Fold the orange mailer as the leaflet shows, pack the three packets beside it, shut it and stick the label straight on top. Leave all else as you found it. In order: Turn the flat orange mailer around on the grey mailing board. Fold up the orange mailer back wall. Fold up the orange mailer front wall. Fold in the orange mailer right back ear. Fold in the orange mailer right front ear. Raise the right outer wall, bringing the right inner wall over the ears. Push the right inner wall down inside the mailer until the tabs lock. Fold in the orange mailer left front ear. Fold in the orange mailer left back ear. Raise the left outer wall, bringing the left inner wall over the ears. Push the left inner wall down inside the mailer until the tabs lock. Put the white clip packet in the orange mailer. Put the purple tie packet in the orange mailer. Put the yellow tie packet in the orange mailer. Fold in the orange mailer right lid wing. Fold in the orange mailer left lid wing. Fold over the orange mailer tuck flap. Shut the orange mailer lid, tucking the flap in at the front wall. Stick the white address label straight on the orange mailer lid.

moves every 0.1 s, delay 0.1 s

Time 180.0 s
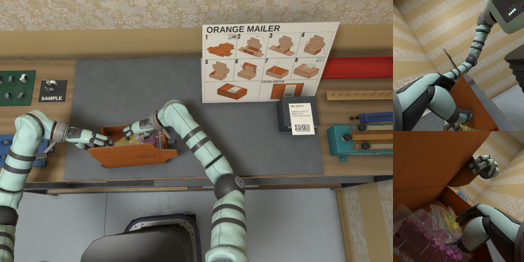C574 R444744315468594485406467496049t512509605i518570606m503570605e522711267 L425716298548582469412545484039t513488604i518437605m503435605e357711246

R501508498 L512507504475493499500e507500506
L513507500476492499500e506504501
Rt502489500 L515506495479489499500e503509492
L515506489483487499500t500497500
Rt502490500 L512504483489486498500
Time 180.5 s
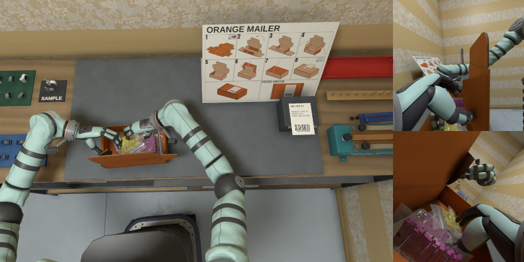C574 R444744316468594485406467496048t512509604i518570606m503570605e522712267 L431719298556563446418533454044t512490604i518434605m503434605e360711248

L507501486494487498500
Rt503490500 L501499502t502497500
L495498518
Rt505490500 L491496524501502500500t503499500
Rt506490500 L486492524502505501500t503500500
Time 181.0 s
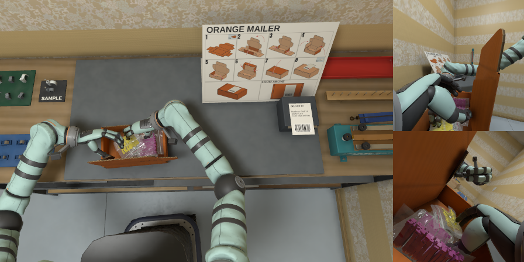C574 R445744316468594485406467496047t510510604i518570606m503570605e522712267 L432720299564558449425531441040t512486604i518434605m503434605e358715242

L481488520502507501500
Rt507491500 L477484515502508502500t501501500
L475480510503508503500t499502500
Rt508491501 L478481506503507502500
L488490503
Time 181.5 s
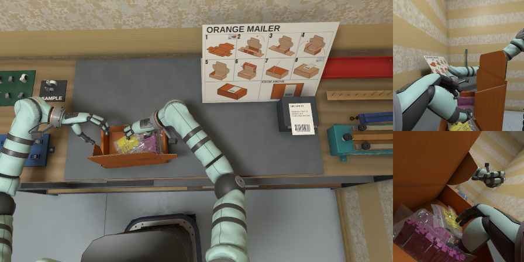C574 R445745316468594485406467496046t510511603i518570606m503570605e522712267 L420712308554562443417531454041t514487604i518434605m503434605e358704253

Rt509492501 L497497500
Rt510491501
Rt511490501
hold
Rt512490501
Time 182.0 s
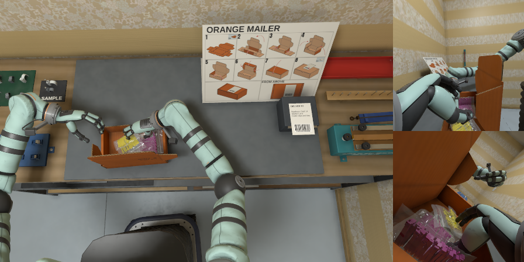C574 R445745316468594485406467496046t510511604i518570606m503570605e522712267 L418711308553563443416531456042t513488604i518434605m503434605e357701255

L502499499500501500500
Rt513490500
Rt513489500
hold
Rt513488500
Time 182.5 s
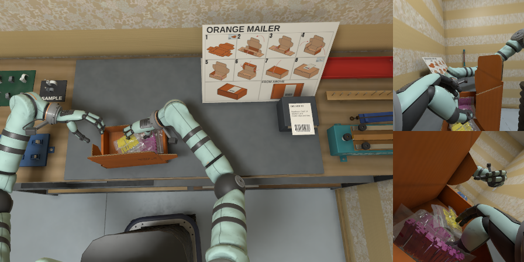C574 R445745316468594485406467495045t512512604i518570606m503570605e522712267 L418711308553563442415531456042t513488604i518434605m503434605e357701255

hold
Rt511488500
hold
Rt510487500
hold
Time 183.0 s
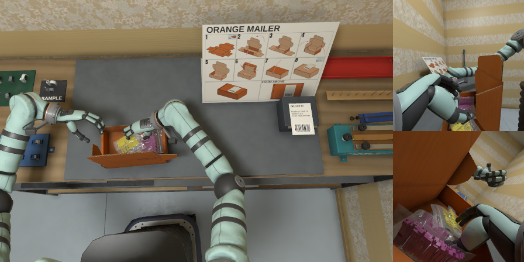C574 R444745316468593485406467496046t515511604i518570606m503570605e522712267 L418711308553563442416531456042t513488604i518434605m503434605e357701255

hold
Rt509486500
Rt508486500
Rt506486500
hold
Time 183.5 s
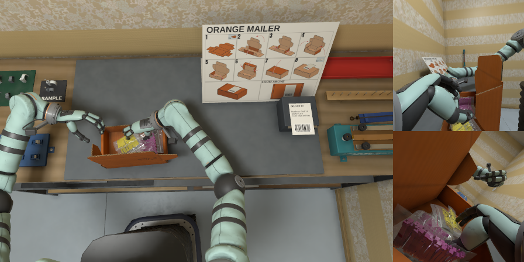C574 R444745316468593484406467496046t516511604i518570606m503570605e522712267 L418711308553563442416531456042t513488604i518434605m503434605e357701255

Rt505485499
Rt504485499
Rt504485499
Rt503486500
Rt503486500
Rt503486500
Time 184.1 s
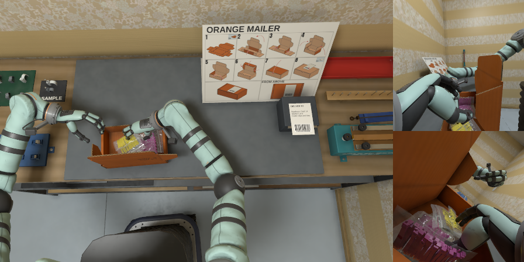C574 R444745316468593484406467496046t515511604i518570606m503570605e522712267 L418711308553563442416531456042t513488604i518434605m503434605e357701255

Rt503486500
Rt502485500
Rt502486500
Rt502485499
hold
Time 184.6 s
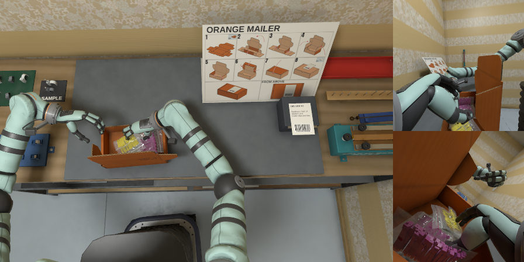C574 R444744316468593484406467496046t514511604i518570606m503570605e522712267 L418711308553563442416531456042t513488604i518434605m503434605e357701255

Rt502485499
hold
Rt502486500
hold
Rt502487500
Rt503488500
hold
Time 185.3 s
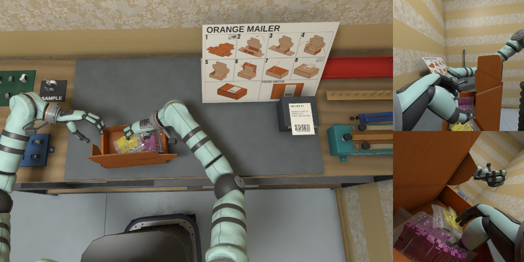C574 R444745316468593484406467496046t512511603i518570606m503570605e522712267 L418711308553563442415531456042t513488604i518434605m503434605e357701255

Rt503489500
Rt504489500
Rt504490500
R502500497t504490500 Lt500503500i500497500m500497500
R508479498
R515456500t503493500 L504500500503500501500
R526448503499502502500t499500501 L517506503514502504500
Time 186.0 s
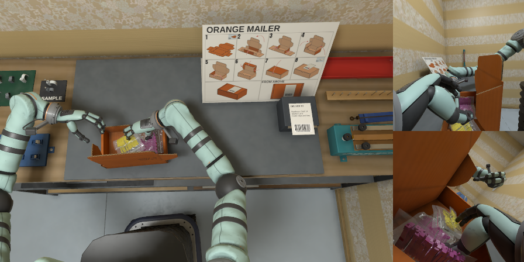C574 R446741316468593484406467496052t516505603i518570606m503570605e524711267 L418711308553562442416531456046t513490604i518432605m503431605e357701255

R535454502498504503500t497504502 L528514506524504506500
R542465496495511507500t497505502 L532517508527504507500
R545474489492518512500t498505501 L533519507528504508500
R542481484490522514500t499503500 L533524506527504508500
R538486481490523515500e534520451 L530529505524503506500
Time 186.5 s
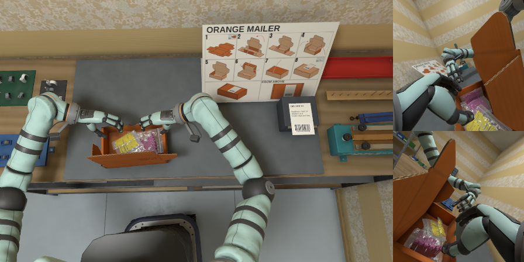C574 R465719315456588485411458514050t513507605i518570606m503570605e544707262 L432720313542586470410535476047t513491604i518431605m503431605e366705257

R536489480490524515500e528520447 L521533502515502503500
R535489480490524515500e524515445 L512533499506501502500
R534489480490523514500e520511444 L506530498
R532490477490523514500 L503525498
R525491470491521513500 L501521498
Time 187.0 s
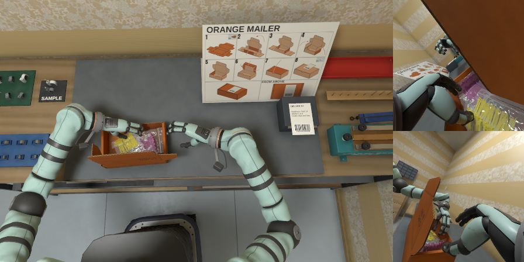C574 R484712305429571497441444558048t513509605i518570606m503570605e560715232 L442738315535593490407534488047t513491604i518431605m503431605e376713254

R516492467493516511500 L499517499
R507495479496509506500 L499509499
R501498493498503502500 L499503499
hold
Lt499504501
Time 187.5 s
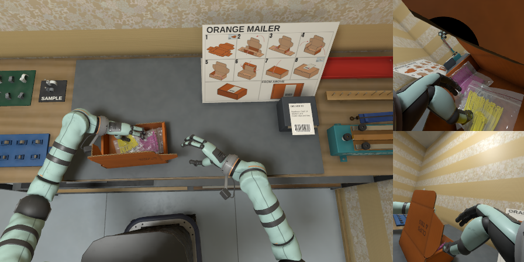C574 R492709294420560508466444575048t513509605i518570606m503570605e564717210 L443745315535593490407533488045t513488604i518431605m503431605e378715253

hold
Lt497505501
Lt497506500
R493501500501497499500 L500504499t497506500
R479507500501492497500 L499506499t497507500
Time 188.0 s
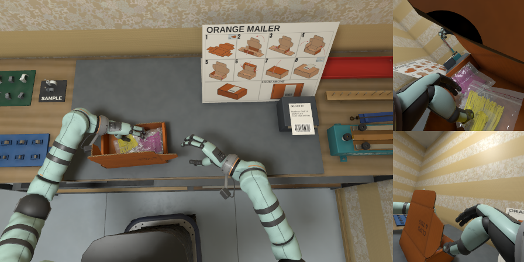C574 R492709294420559508466444575048t513509605i518570606m503570605e564717210 L443745315534593490406533487045t514488605i518431605m503431605e378714253

R471509500503487494500 L499508499
R472507500505482492500 Lt496508500
R477504501507480491500
R481502501509480491500 Lt495510500
R484501501510480492500
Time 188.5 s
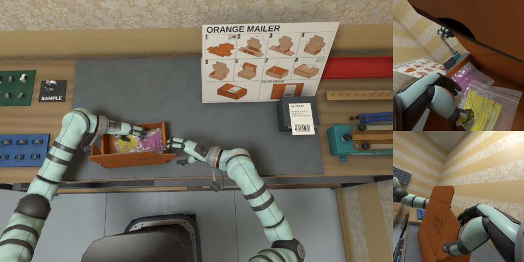C574 R479713293427568492441444558048t513509605i518570606m503570605e562717225 L442745315534594490406532487044t515487604i518431605m503431605e378714253

R488500502511480493500 Lt494511500
R492498502513480493500 Lt494512500
R494498502514481494500 Lt493513500
R495498503514482496500
R495498504515482497500 Lt493514499
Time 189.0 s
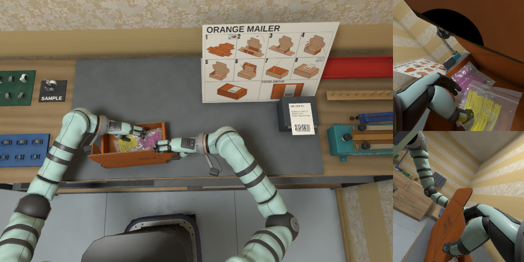C574 R474714294442580485419444518048t513509605i518570606m503570605e558713242 L442745315534594490406532487045t514488604i518431605m503431605e378714253

R493498506515483498500 Lt493514499
R489498509513484499500
R486499512506489498500t497502500 Lt493515499
R483502513493496494500t496502500
R483503511483501492500t497505500i500499500m500499500 Lt493515499
